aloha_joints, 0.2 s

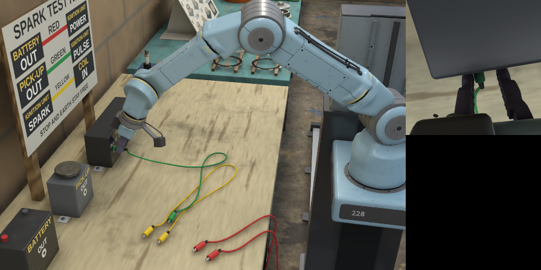R joints 71 49 -16 82 9 32 -12, 153 -670 904, -1 -40 -92, -100 0 1, 27. Torso joints 504. Base. Camera 1264 -220 1619, -85 -17 -50, -20 98 -1
[1.248, 0.855, -0.284, 1.431, 0.154, 0.559, -0.201, 0.38, 0.504, 0.000, 0.000, 0.000]

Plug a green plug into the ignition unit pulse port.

[1.239, 0.829, -0.288, 1.441, 0.143, 0.578, -0.207, 0.38, 0.504, 0.000, 0.000, 0.000]
